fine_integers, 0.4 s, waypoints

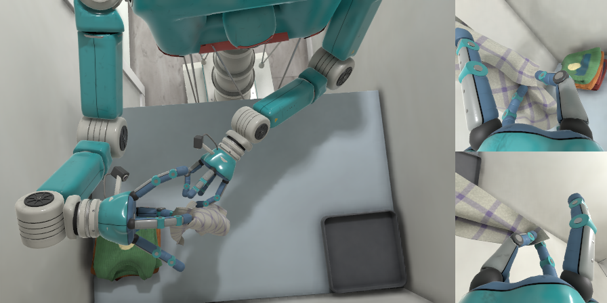R 497 -177 1326, 15 98 -14, 25 10 96, 0, tips 0 4 121, 75 0 122, 0 9 127, -84 0 118. L 464 -176 1085, 68 -73 -4, -73 -68 0, 22, tips 0 18 123, 95 0 110, 0 -18 123, -97 0 108. Base. Camera 482 -100 1932, -13 2 -99, 16 99 0
49698,-17722,132587,-4406,-22841,-20277,0,0,387,12082,7508,0,12204,0,941,12668,-8394,0,11824,46436,-17610,108499,17770,-7793,17026,2179,0,1762,12293,9506,0,10965,0,-1757,12277,-9667,0,10810,0,0,0

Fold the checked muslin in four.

49701,-17721,132581,-4399,-22849,-20270,0,0,3279,9111,7476,0,12196,0,-3873,6966,-8537,0,11762,46449,-17764,108487,17777,-7790,17022,2192,0,1757,12284,9643,0,10832,0,-1790,12290,-9687,0,10847,0,0,0
